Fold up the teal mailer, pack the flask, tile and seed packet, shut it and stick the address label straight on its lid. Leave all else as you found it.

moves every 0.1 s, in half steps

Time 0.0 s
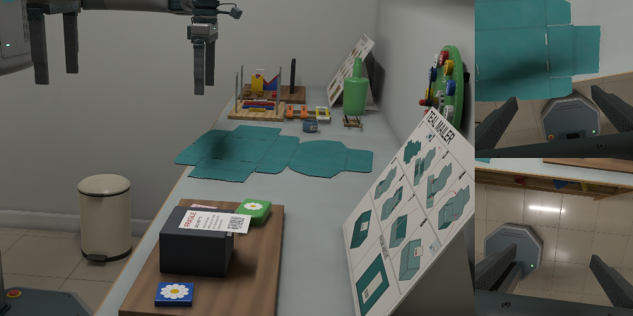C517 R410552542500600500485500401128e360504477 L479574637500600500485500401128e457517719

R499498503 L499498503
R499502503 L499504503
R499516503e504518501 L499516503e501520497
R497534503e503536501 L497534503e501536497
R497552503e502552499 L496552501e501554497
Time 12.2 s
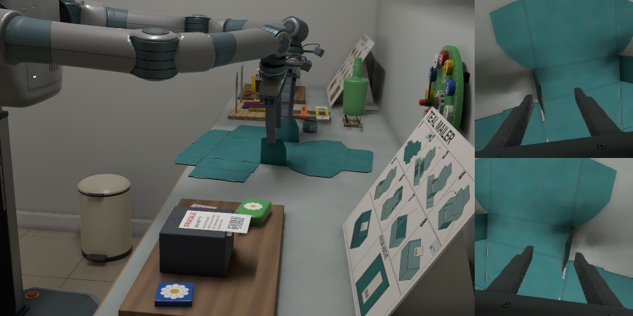C517 R527602633507596525477526406072e455540563 L540602684494596474477473406072e467543739

R407486492485500505500 L423486548516500497500
R375506502487500504500 L387506553514500498500
R359518505487500504500 L372518558511500496500
R354532503487500504500 L368530561512500498500
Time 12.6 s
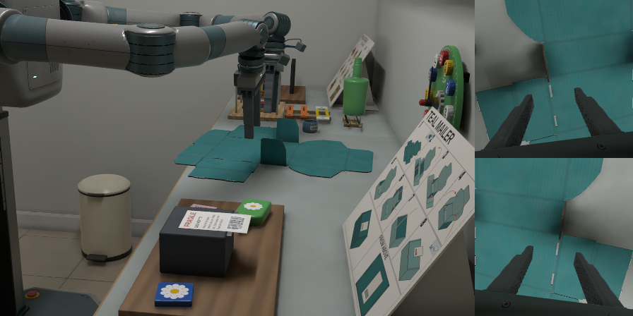C517 R512601633505598518476518405072e453538554 L527601692496598482476482405072e458543755

R356542498487500504500 L371540562512500498500e428508597
R358550495487500506500 L373548564514502498500
R358552495487500506500e493518479 L375552563514502498500
R361560498489500506500 L377558560512500498500
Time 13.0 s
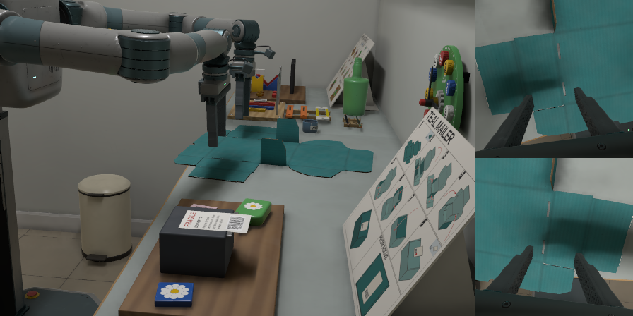C517 R486609633503600509476509403072e452540548 L504609705499600491476491403072e445544772

R369566504491498505500 L383566554509500501500
R403554506493498504500 L414552538507500502500
R446530503 L451530518
hold
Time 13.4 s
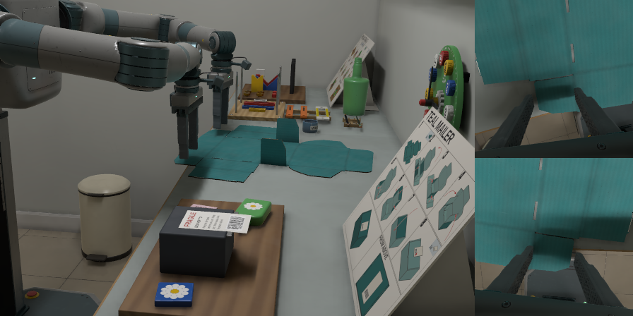C517 R468618633502600504476504403072e451544547 L488618712499600496476496403072e435547780

hold
L497498499500500500500
R496498499
R496502499 L496502501
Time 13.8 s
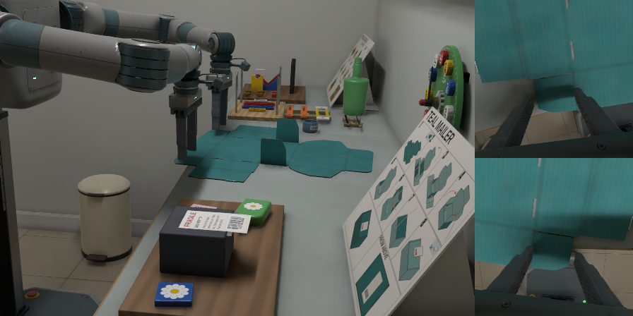C517 R468619633501600504476504403072e451545547 L488619712499600496476496403072e435547781

R497514499 L498514501
R498526501 L498524501
R498528501 L499524498
R499520503 L497518497
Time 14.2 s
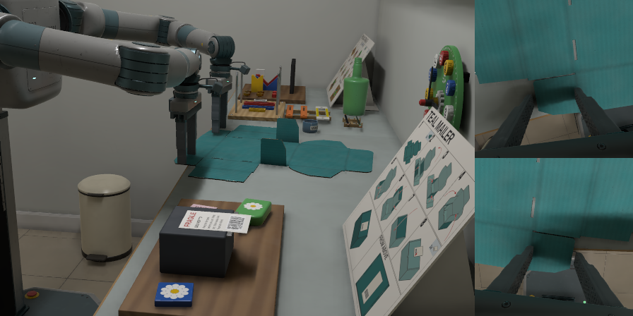C517 R468622633501600504476504403072e451547548 L488622712499600496476496403072e434548781

R501510504 L496510493
R501502508 L494504489
R502502512 L495502485
R502502512 L495500483
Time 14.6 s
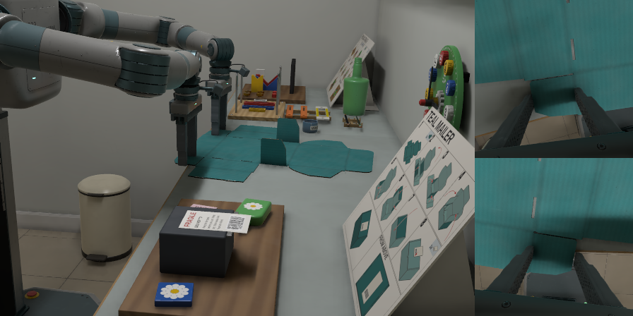C517 R468623635501600504476504403071e451548549 L487623712499600497476497403073e435549780

hold
R501502508498500501500 L495500485500500500500
R501500508492500502500 L496498487506500498500
R501498508484500503500 L496496487513500496500
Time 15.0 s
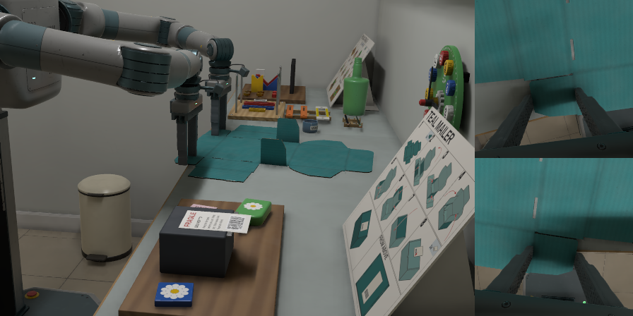C517 R468623635500600501476501403072e452547551 L487623711500600499476499403074e436549779

R501494508478500505500 L495492485522500495500
R501488510478500505500 L495488485522500495500
R502478514490500503500 L494478481510500497500
R504466518504500499500 L492466475496500501500
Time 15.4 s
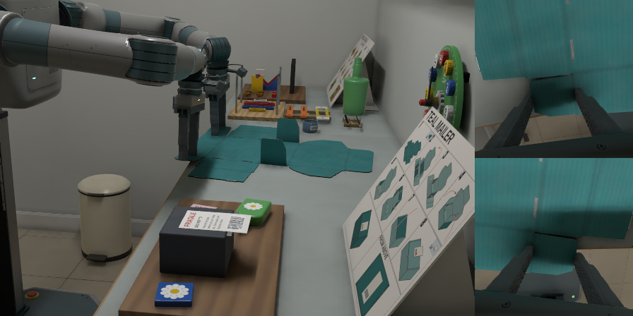C517 R468621635497599489476488404074e454543560 L487621711503599512477512404074e441548775

R504456524513500496500 L490454470484502503500
R503450530519500494500 L488450464480502504500e494478508
R505454536521500493500 L489454459478502505500
R502466527523500495500 L491468471477502505500
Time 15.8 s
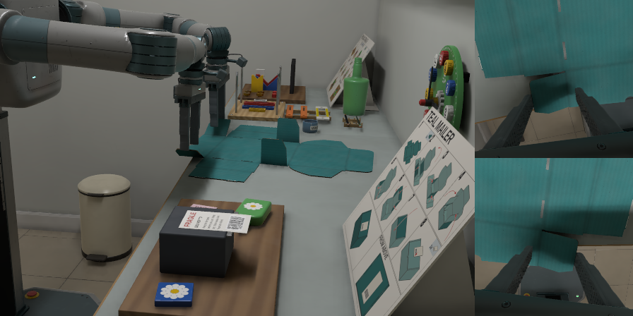C517 R469613638499600495475494403074e454540559 L486613708502600505476506403074e440545776

R496488495523500495500 L498488501477500505500
R488512468523500495500 L507512527477500505500
R487532458523500495500 L508534537478500505500
R488542464520500496500 L507544534480500504500
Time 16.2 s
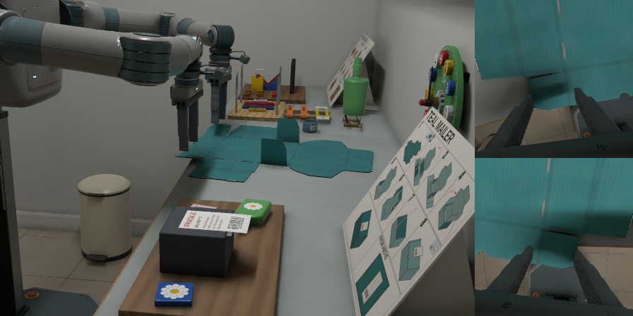C517 R468614636502600507476507403072e451543547 L487614710498600493476493403072e435545781

R491544480513500496500 L501544516486500502500
R497538497508500498500 L498536501
R502522512 L496520487496500501500
R504500520506500498500 L493500479494500502500
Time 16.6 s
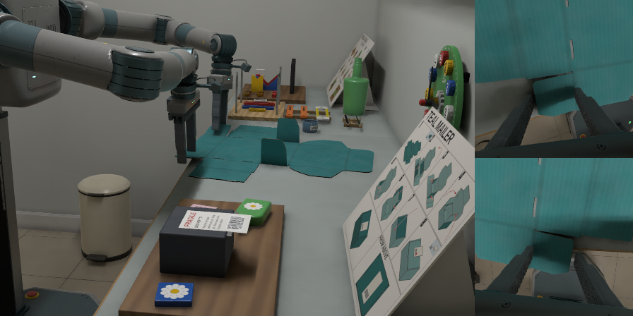C517 R468621634503599513476513404072e449549542 L487621712497599487476486404072e432547783

R505472522513500496500 L492472475486500502500
R502452520522500495500 L492452475478500505500
R504442524527500493500 L490442470475500506500
R505446530529500493500 L489446466473500507500
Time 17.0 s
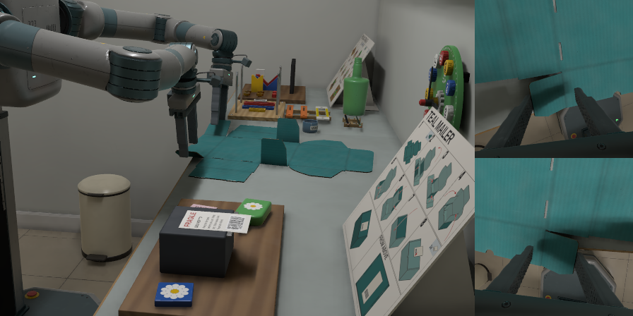C517 R469615638506597522476523406072e448548539 L486615708494597477477476406072e430546784

R507460536527500493500 L490458461473500507500
R509474541523500495500 L489472457477500505500
R508490546 L487490452
R510502549 L484502449
